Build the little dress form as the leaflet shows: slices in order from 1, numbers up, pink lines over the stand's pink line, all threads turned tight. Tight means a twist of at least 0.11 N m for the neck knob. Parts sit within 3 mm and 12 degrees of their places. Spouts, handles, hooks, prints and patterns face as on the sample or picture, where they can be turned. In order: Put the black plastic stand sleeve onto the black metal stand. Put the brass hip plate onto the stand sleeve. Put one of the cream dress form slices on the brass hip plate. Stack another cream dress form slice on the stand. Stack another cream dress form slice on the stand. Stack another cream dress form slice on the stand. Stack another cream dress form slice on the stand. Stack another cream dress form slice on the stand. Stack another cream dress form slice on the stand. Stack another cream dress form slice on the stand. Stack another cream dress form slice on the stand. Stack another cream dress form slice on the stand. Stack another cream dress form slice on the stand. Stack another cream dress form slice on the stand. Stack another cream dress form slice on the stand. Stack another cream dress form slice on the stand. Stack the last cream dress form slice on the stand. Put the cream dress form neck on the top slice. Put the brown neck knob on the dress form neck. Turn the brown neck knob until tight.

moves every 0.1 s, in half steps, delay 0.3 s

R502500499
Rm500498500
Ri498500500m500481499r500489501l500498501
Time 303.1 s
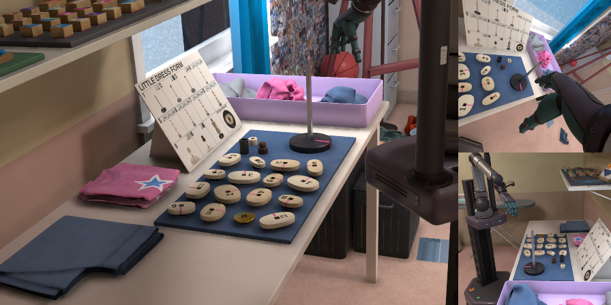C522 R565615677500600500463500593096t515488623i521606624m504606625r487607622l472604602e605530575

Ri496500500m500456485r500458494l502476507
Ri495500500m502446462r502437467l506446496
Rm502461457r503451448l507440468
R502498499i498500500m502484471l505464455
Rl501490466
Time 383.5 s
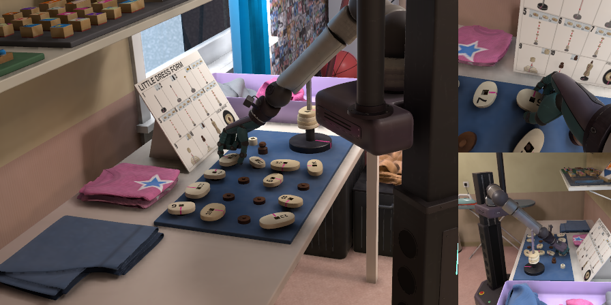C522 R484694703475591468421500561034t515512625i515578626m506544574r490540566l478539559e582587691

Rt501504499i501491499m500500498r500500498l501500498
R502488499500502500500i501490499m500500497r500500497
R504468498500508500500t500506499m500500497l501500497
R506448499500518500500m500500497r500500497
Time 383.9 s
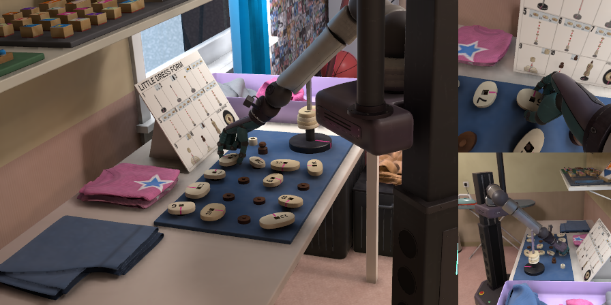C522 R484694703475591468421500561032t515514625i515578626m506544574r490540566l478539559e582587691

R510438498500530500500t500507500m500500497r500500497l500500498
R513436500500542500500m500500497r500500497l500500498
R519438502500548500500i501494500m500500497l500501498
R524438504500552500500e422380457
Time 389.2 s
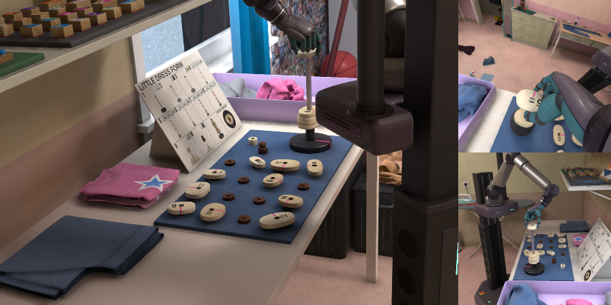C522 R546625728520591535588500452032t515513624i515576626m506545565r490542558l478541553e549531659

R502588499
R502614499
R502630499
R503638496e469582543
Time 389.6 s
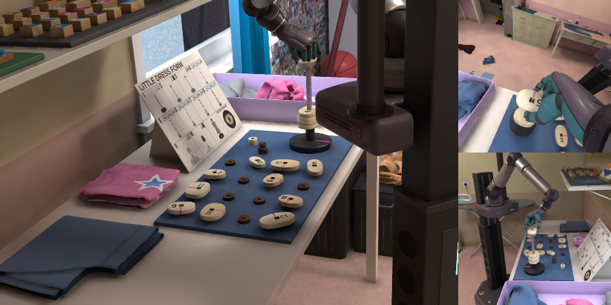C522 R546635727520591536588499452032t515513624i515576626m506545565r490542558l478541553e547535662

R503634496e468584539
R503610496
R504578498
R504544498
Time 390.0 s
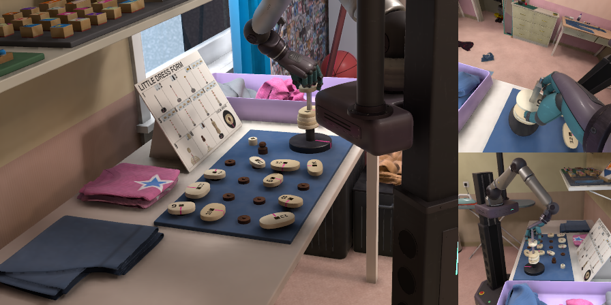C522 R546656727520591535588499452032t515513624i515576626m506545565r490542558l478541553e543547668

hold
hold
hold
R502500499
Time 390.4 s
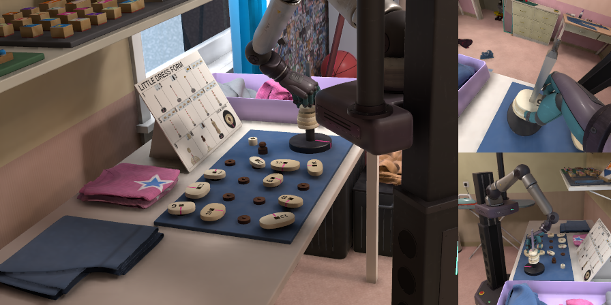C522 R546666727520591536588499452032t515513624i515576626m506545565r490542558l478541553e541554671

hold
R502498499t501503500i500497500
Rt499500500i500499500
R498486492t500498500i500502500
R493468481t500496500i500504500
R480460457t500490500i500512500m500499502r500500502l500500501
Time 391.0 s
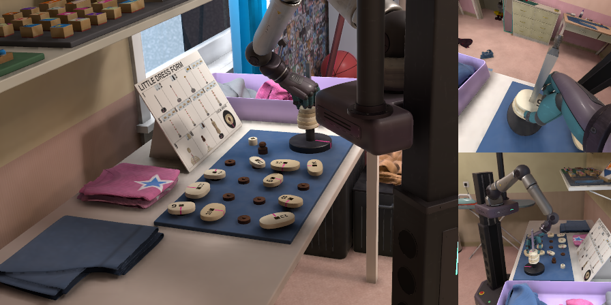C522 R546666727520591536588500452033t515513625i515577626m506545565r490542558l478541553e541554671

R463466427t500493500i500510500m500499505l500500503
R448490399t500497500m500500506l501498505
R438516383m500500505r500500502e456484459
R438538377t500501500m500500504l500500502e447502463
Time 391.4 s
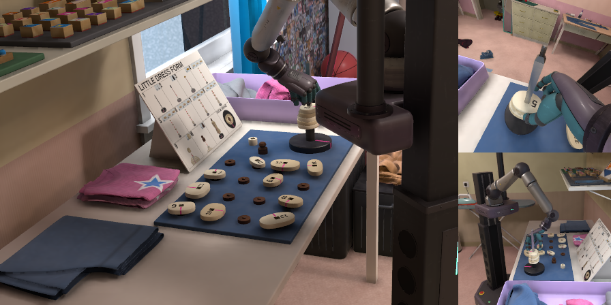C522 R543662722520591536588500453046t515505625i515587626m506544568r490542560l478541554e540549668

R439552376i500499500r500500502l500500502e442516466
R439558376r500500502
R439560376r500500502
R440560378r500500502e455538484
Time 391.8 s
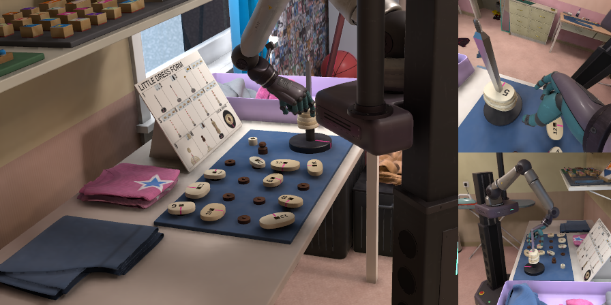C522 R534666703520591536588500453046t515505625i515588626m506544574r490542562l478540558e533547662

R440560378e456544486
R440560378r500499501
R440560378r500499501e452556483
R444556385e458556486
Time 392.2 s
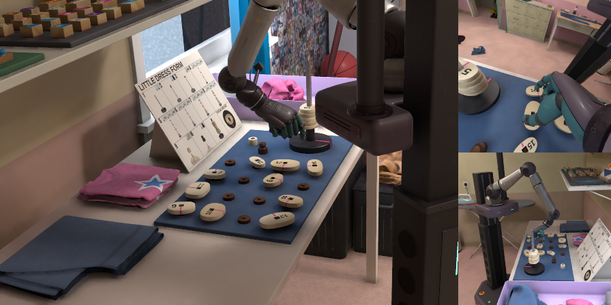C522 R524676684520591536588500452045t515505625i515588626m506544574r490541565l478540559e525553658

R452548403e465550488
R466532432r500500501
R481518460
hold
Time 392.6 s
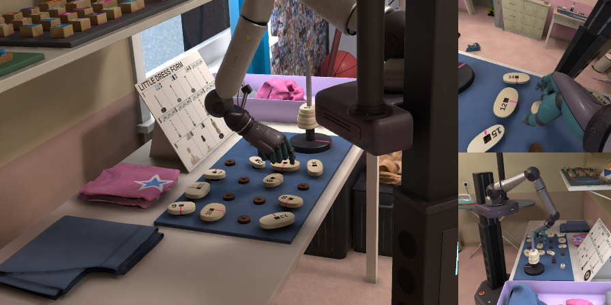C522 R515685665520591536588499453045t515505625i515588626m506544574r490540565l478540559e518561655

hold
hold
hold
R502516499t500504500i500497500
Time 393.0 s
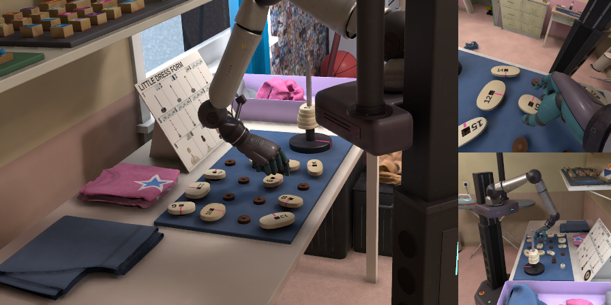C522 R512687660520591536588500452045t515505625i515588626m506544574r490540566l478540559e516563653

R502534499
R502540499i500497500
R500532500t500503500i500497500
R502518499t500503500i500497500
Rt500503500i500497500
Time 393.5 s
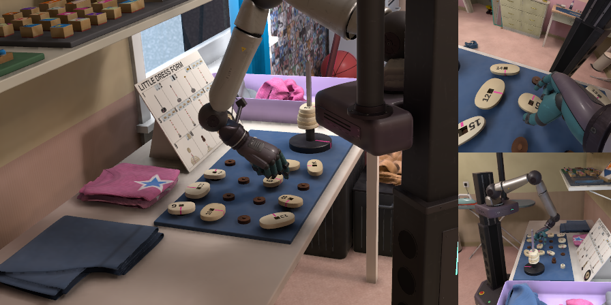C522 R512691660520591536588500452041t515509625i515585626m506544574r490540566l478540559e515567654

Rt500503500i500496500
R502500499t500503500i500496500
Rt500503500i500495500
Rt500504500i500494500
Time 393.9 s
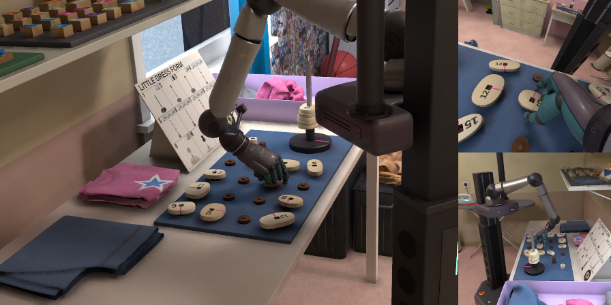C522 R512694660520591536588500452035t515512625i515581626m506544574r490540566l478540559e514569654

Rt500504500i500494500
Rt500504500i500493500
Rt500502499i500496499
Rt501506499i501492498m500500498r500500498l500500498
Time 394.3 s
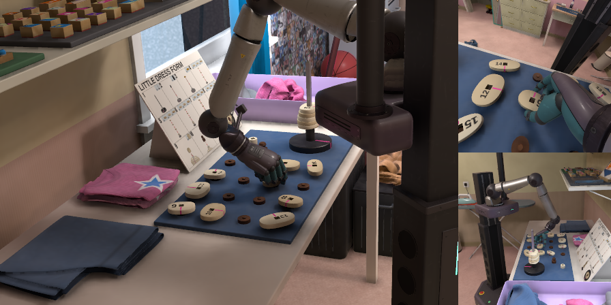C522 R512694660520591536588500452028t515516625i515575626m506544574r490540566l478540559e514569654

R502486499m500500497r500500497
R503462501t501507500i501492499m500500497r500500497l501500497
R508430507500498500500m500500497r500500497
R517402521t500508499m500500497r500500497l501501498
R529386537500498500500m500500497r500500497l500500498
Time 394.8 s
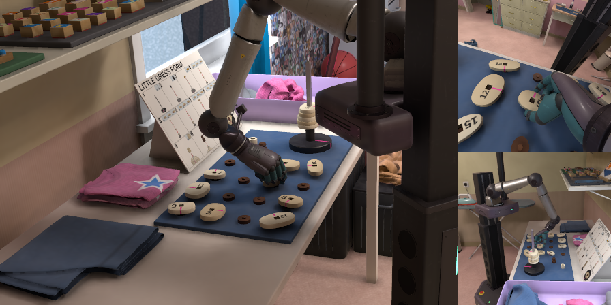C522 R512693660520591536588500453027t515516624i515573625m507544572r490540564l478540557e514568654

R538384553e559400503
R549388566500498500500t500507499m500500497r500501498l500501498
R555394576
R560400580500498500500
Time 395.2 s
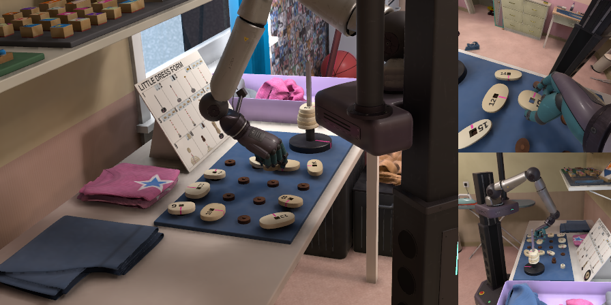C522 R514678664519591536589500453027t515516624i515573626m507544568r490540560l479540555e522553655

R562402584
R562404584502498499500
R560404585502498499500
R562404584
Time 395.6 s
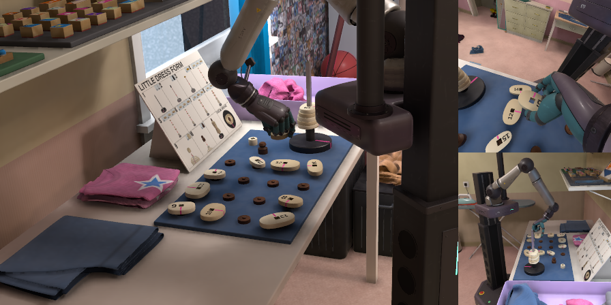C522 R522662676518592536589500454027t515516624i515573626m507544565r490541559l479541553e533540656

R560404585500498500500
R562404584
R560406585500496500500
R561408586
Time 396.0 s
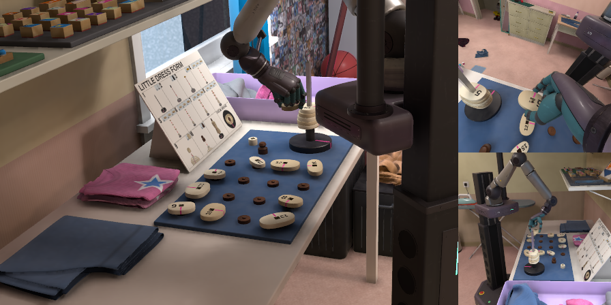C522 R531646690518591536589500455027t515516624i515573626m507544565r490541559l479541553e545530655

R559410592
R551422600502498499500e529490502
R540440609
R526464607502498499500
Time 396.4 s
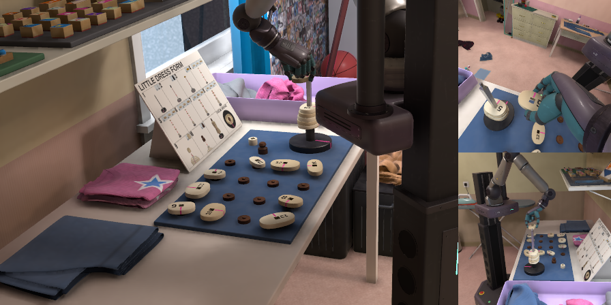C522 R540632704517592536590500457027t515516624i515573626m507544565r490541559l479541553e554524654

R515492593
R508506565
R505510535
R501504513
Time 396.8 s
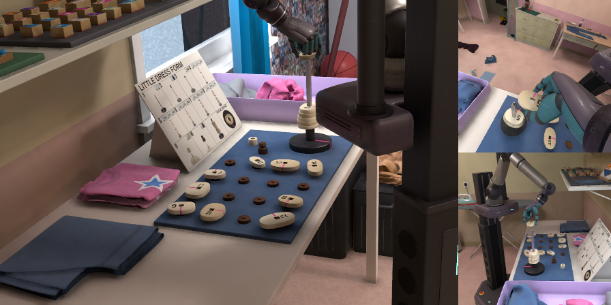C522 R545623721517592536591500458027t515516624i515573626m507544565r490541559l479541553e556527658

hold
hold
hold
R504512498
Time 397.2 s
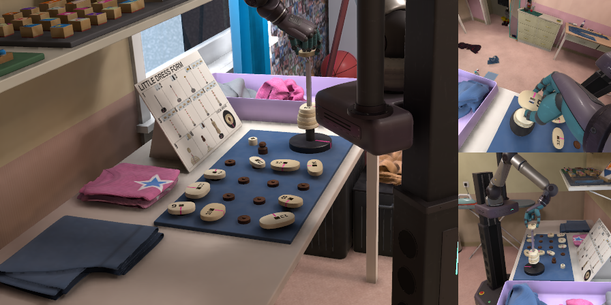C522 R546624728517591537591500458027t515516624i515573626m507544565r490541559l479541553e555529660

R505524497500502500500
R505536497
R505542497
R504556498
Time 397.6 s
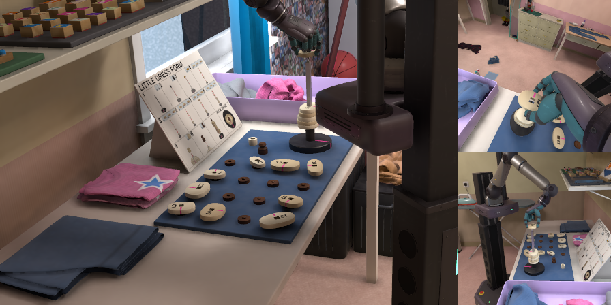C522 R546625727517591537591500458027t515516624i515573626m507544565r490541559l479541553e555530661

R503574496
R502600499
R501620497
R502632499e469576543
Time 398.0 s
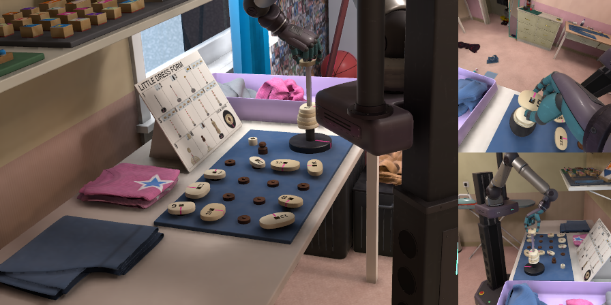C522 R546634727518591537590500457027t515516624i515573626m507544565r490541559l479541553e554534664

R504628498e468578539
R504604498
R503574496
R503540496
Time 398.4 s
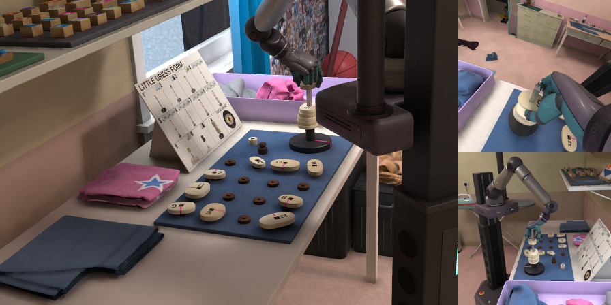C522 R546654728518591537590500457027t515516624i515573626m507544565r490541559l479541553e549545671

R501518497
hold
hold
hold
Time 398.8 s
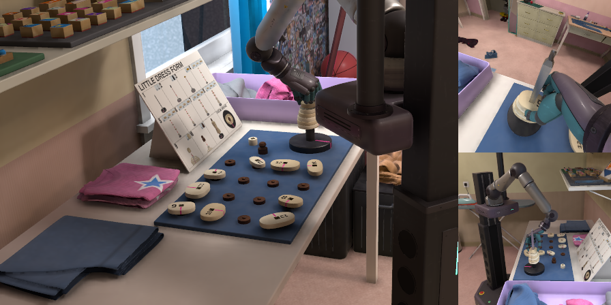C522 R546663727518591537590500457027t515516624i515573626m507544565r490541559l479541553e547551673

R504498498t501505500i501494499r500501499
R501494497t500502500i500498500r500500499
R497478488500498500500t500499500i500501500r500499500
R490462478500494500500t500497500i500503500r500500501
R473458462500482500500t500495500i500505500
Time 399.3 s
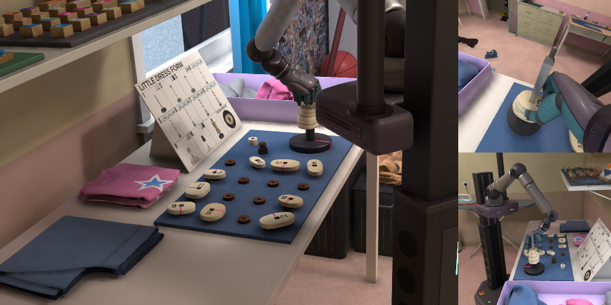C522 R546663727518591537590500457028t515516624i515573626m507544565r490542558l479541553e547551673

R457468452500468500500t500490500i500513500m500500504r500500502l500499502
R442486448500458500500t500494500i500510500m500500506l500499504
R435502447500452500500m500500506r500500502
R431516448500450500500m500500504r500500502l500500503
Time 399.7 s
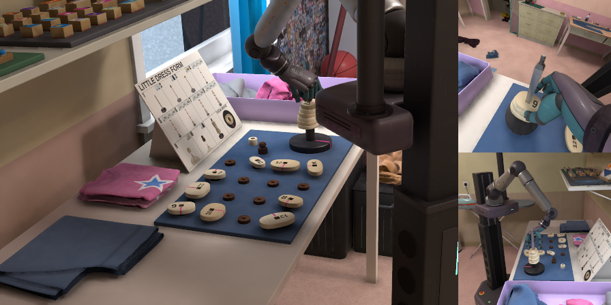C522 R544659724516591538592500462034t515512624i515578626m507544566r490541559l479541553e546545669

R432524450500450500500m500500503
R432530450500450500500r499500502l500500502
R431532453500452500500r499500502
R431532453498450501500r500500502
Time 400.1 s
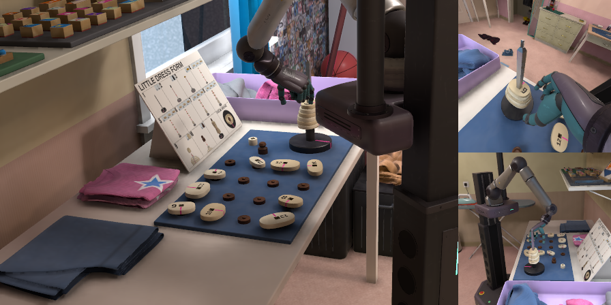C522 R533659715506591540599500487043t515507624i515586626m507544573r491541562l478540557e541541664

R432534455498450501500r500500502l501499501
R434534454500450500500e455510470
R434534454501450502500r500499501e454512468
R433532456501452502500e454514468
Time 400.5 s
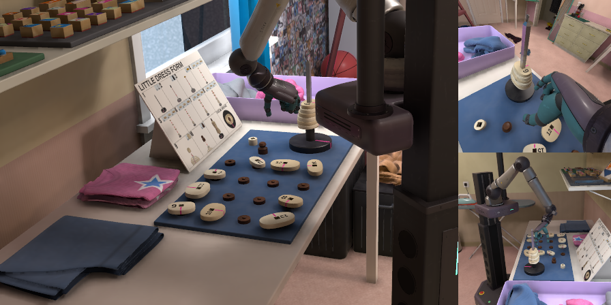C522 R521664708495591540599499514043t515507624i515586626m507544574r490541564l478540559e535542660

R432532455501452502500
R433534456500450500500
R433534456500450500500
R431534457500450500500
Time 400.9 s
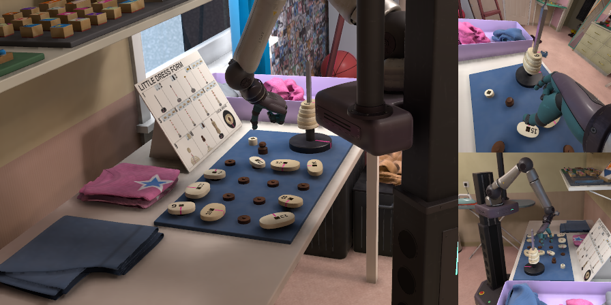C522 R510670701484591537591500541043t515507624i515586626m507544574r490540566l479539560e528544655

R431534457500450500500
R433534456500450500500
R433532456498450501500
R433532456498450501500
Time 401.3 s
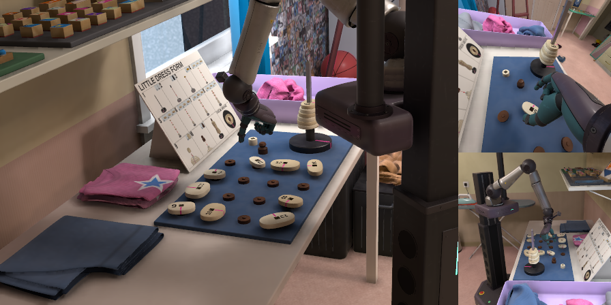C522 R498675693475591531577499564043t515507624i515586626m507544574r490540566l479539560e522548650

R431532457499450503500
R431534457501452502500
R431534457501452502500
R441528464500458500500
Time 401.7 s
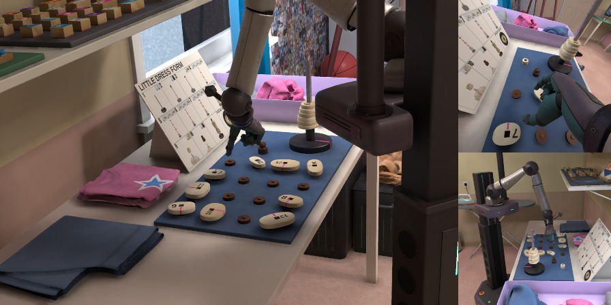C522 R487681686467592523556500583043t515507624i515586626m507544574r490540566l479539560e517552647

R453522471500466500500
R472512482
hold
R497500495501496502500
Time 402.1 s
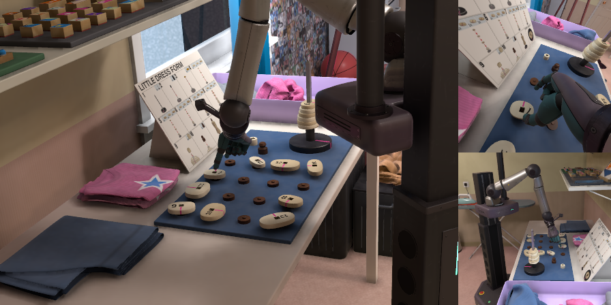C522 R476686679462592514534500594043t515507624i515586626m507544574r490540566l479539560e513556645

R501498497
hold
hold
hold
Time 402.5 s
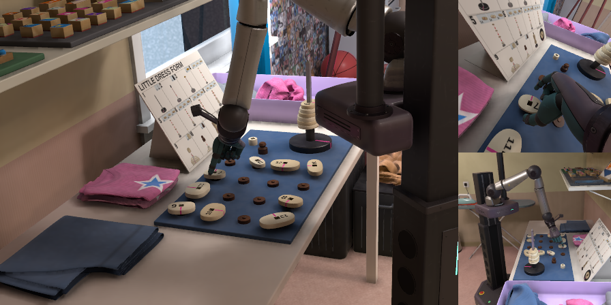C522 R473688677461592511528500596043t515507624i515586626m507544574r490540566l479539560e512557644

R501516502t500504500i500497500
R501532502
R501540502t500504500i500497500
R500532500t500504500i500496500
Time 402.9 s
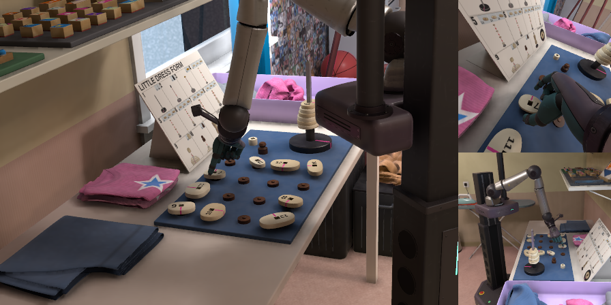C522 R473688677461591511527500596042t515508624i515586626m507544574r490540566l479539560e512558644

R502518499
Rt500503500i500496500
R502502499t500503500i500495500
Rt500503500i500495500
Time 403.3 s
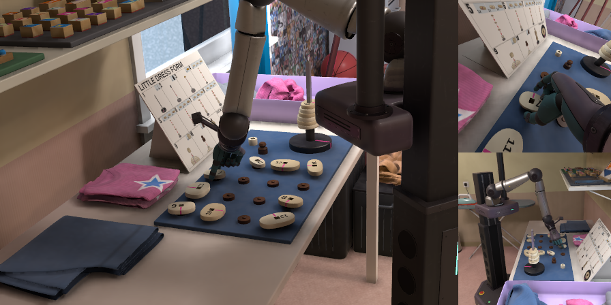C522 R473694678461591511527500596035t515513624i515581626m507544574r490540566l479539560e510563645

Rt500504500i500494500
Rt500504500i500494500
Rt500504500i500493500
Rt501500500i500497500
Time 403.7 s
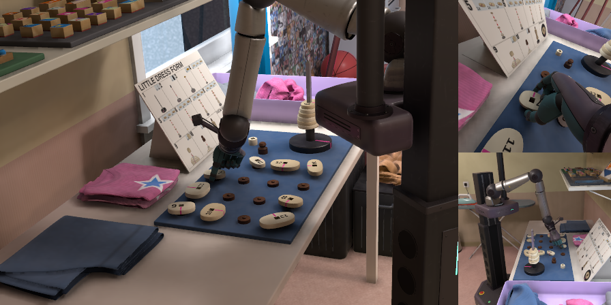C522 R473694678461591511527500596028t515516624i515575626m507544574r490540566l479539560e510563645

Rt501504499i501494498m500500499l500500499
Rt501507499i501492498m500500497r500500497l500500497
R501484497500502500500t500508499i501491498
R503460496500506500500t500507499m500500497r500500497l501500497
R507432501500516500500m500500497r500500497l501501498
